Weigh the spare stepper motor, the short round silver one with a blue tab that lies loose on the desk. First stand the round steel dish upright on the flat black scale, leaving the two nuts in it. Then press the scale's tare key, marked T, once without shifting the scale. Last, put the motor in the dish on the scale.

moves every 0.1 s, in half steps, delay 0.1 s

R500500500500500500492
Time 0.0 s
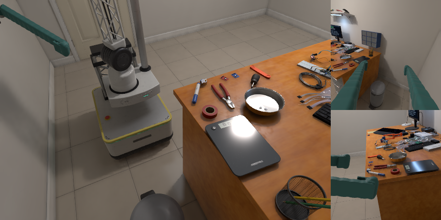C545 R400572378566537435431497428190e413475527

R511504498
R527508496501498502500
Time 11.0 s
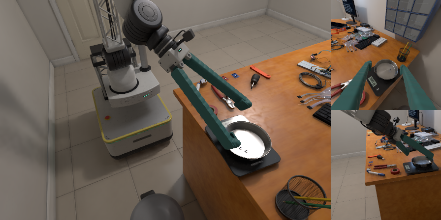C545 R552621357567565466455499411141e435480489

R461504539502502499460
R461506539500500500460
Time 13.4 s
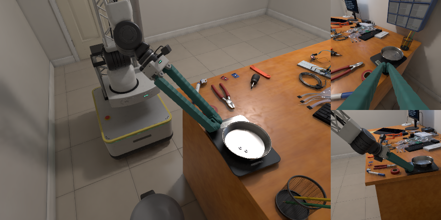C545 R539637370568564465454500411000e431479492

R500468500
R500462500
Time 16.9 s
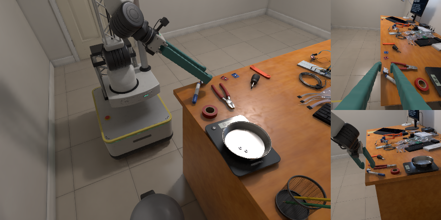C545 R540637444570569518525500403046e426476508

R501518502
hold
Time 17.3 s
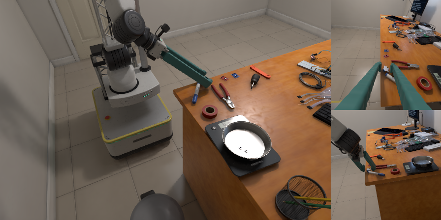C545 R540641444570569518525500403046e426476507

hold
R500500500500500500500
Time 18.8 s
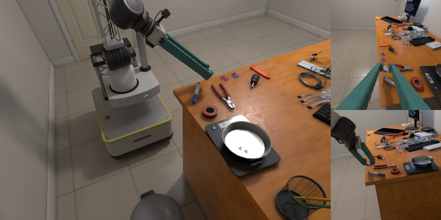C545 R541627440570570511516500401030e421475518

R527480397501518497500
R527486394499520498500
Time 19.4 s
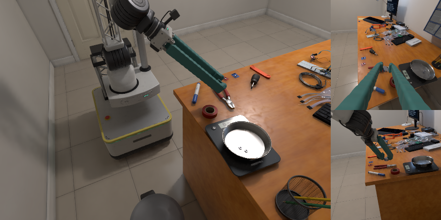C545 R550621404571570497495501400030e428477504

R527488394496520498500
R526488393496522498500
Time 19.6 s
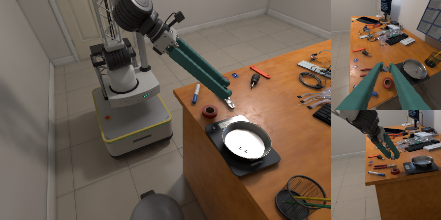C545 R553620393571570493489501401030e430478499

R526492393496522498500
R527498394496520498500
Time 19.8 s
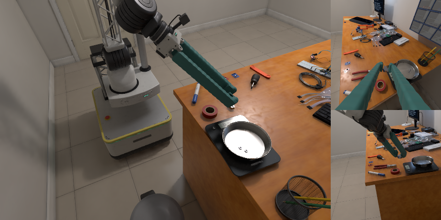C545 R555619381570570488482501402030e433479493

R527506394496520498500
R527510394498522497500
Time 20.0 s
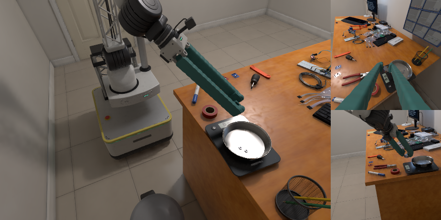C545 R558620370569570484476501403030e436481487

R524512404498520497500
R520512416497516499500
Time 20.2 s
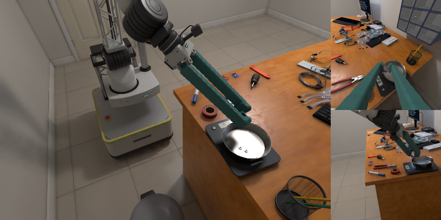C545 R561621359569570479470502405030e439483481

R515510437496514501500
R511506459496510498500
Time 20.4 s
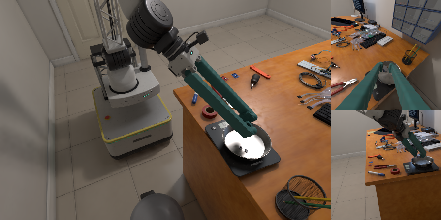C545 R562622353567570477466501406030e440484479

R507502481
hold
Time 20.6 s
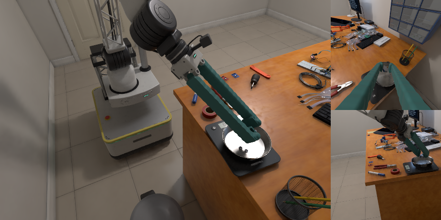C545 R563623349567569474464501407030e442485476

hold
R498500501
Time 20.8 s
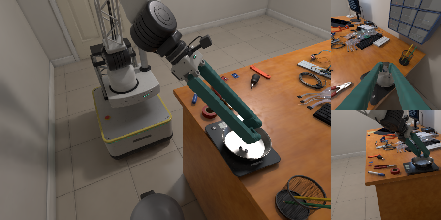C545 R563623350567569473463500407030e442485477

R498502501501500502500
R498514501
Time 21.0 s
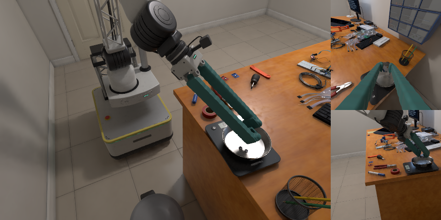C545 R563623350567569474463500407030e442485477

R500530500
R497538499
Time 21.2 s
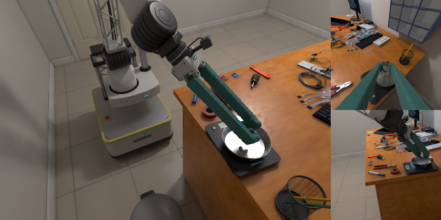C545 R563626350567570474463500407030e443485475

R497536499
R498528501499502503500
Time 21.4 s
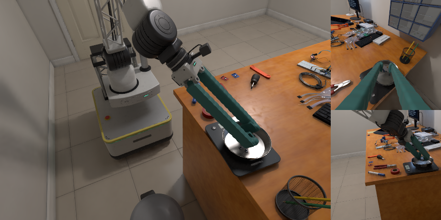C545 R563630350567569474463500407030e443486473

R500524500499502503515
hold
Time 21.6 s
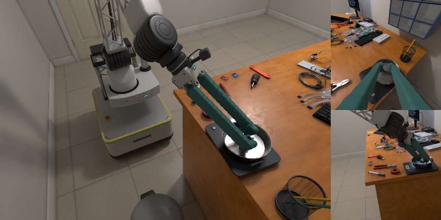C545 R563632350566570473463500407030e444486473

hold
hold
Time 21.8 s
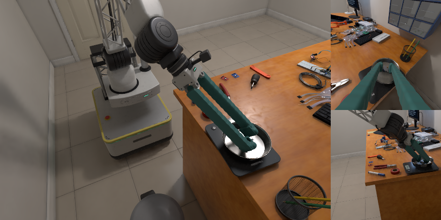C545 R563633350566570473463500407040e444486473

hold
hold
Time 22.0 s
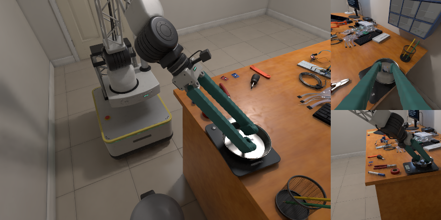C545 R563633350566570473462500407045e444486473

hold
hold
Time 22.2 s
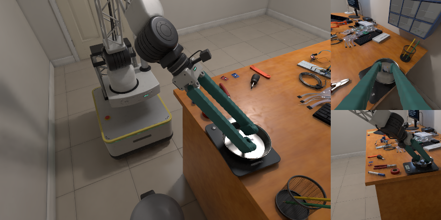C545 R563633350566570473462500407045e444486473

R497482502
R492460503500498500500
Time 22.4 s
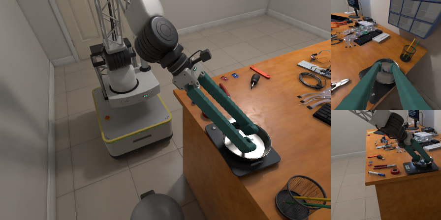C545 R562632350566570473463500407045e444486473

R485434506
R475422510501500497500
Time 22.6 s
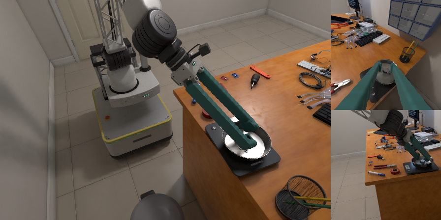C545 R561625350566570473463500407045e442485477

R455414519501500497500
R436422524
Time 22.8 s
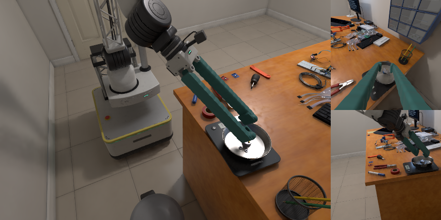C545 R557616352567569473463500407045e437482483

R430430526
R438442525
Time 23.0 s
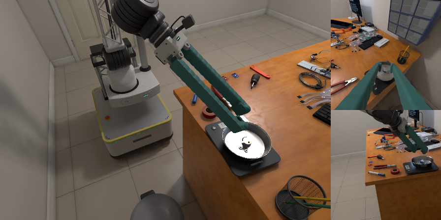C545 R549608355567569473463500407045e432480490

R452458518
R469474511
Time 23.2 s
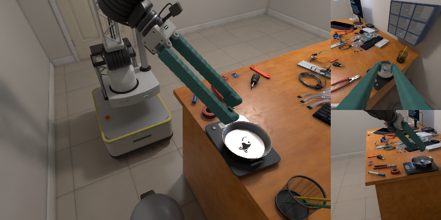C545 R545604357568569473463500407045e430479493

R486488505
hold
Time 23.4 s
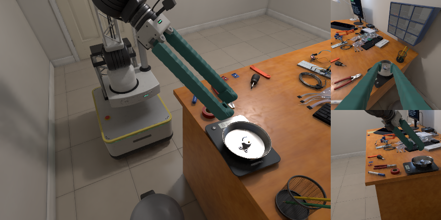C545 R542602358567569473463500407045e428478496

R500500500
hold
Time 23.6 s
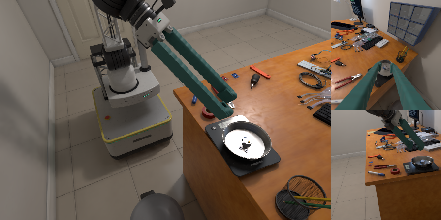C545 R542602358567569474463500407045e428478496

hold
hold
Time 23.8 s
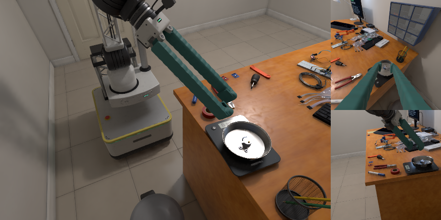C545 R542602358567569474463500407045e428478496

hold
hold
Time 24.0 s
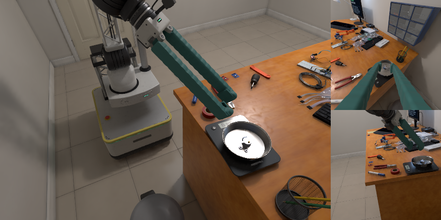C545 R542602358567569474463500407045e428478496

hold
hold
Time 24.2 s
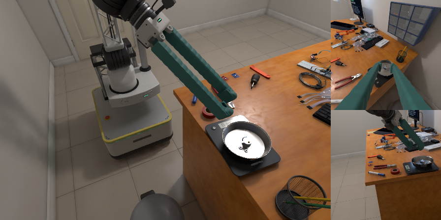C545 R542602358567569474463500407045e428478496

hold
hold
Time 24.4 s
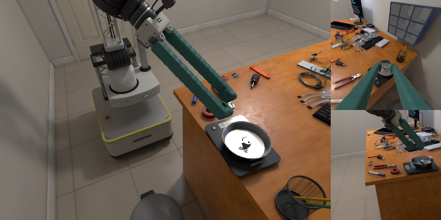C545 R542602358567569474463500407045e428478496

done
